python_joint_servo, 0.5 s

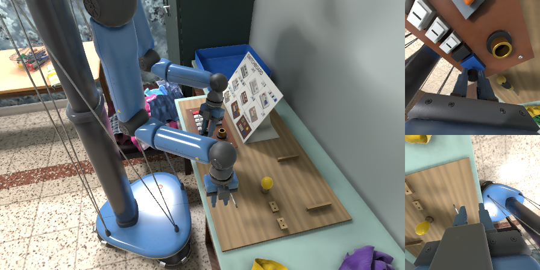R joints 43 -9 110 0 -101 48, 300 -420 930, 0 0 -100, -100 1 0, 29. L joints -37 5 87 19 -96 -99, 338 -64 899, -24 -22 -95, 68 -73 0, 23. Torso joints 829. Base. Camera 153 -868 1681, 14 70 -69, 98 -20 0
right.servo_j([0.750, -0.152, 1.917, 0.000, -1.766, 0.833])
right.gripper.move(0.029)
left.servo_j([-0.638, 0.087, 1.523, 0.328, -1.669, -1.734])
left.gripper.move(0.023)
torso.move(0.829)
base.move(0.000, 0.000, 0.000)

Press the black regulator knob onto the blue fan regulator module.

right.servo_j([0.750, -0.149, 1.912, 0.000, -1.765, 0.834])
left.servo_j([-0.636, 0.098, 1.461, 0.327, -1.622, -1.752])
left.gripper.move(0.000)
